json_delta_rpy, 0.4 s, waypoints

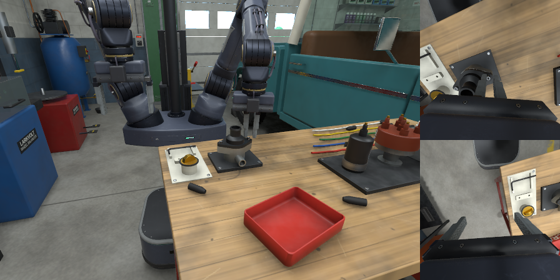R 483 -105 1017, 0 0 -100, 0 100 0, 110. L 477 237 929, 0 0 -100, 27 96 0, 15. Base. Camera 1081 47 1187, -91 10 -41, 11 99 0

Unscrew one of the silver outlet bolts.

{"left": {"position": {"x": 0.8, "y": -3.1, "z": -4.8}, "rotation": {"roll": -0.1, "pitch": 0.0, "yaw": -57.9}}, "base": {"forward": 0.1, "left": 0.0, "turn_left": 0.0}}
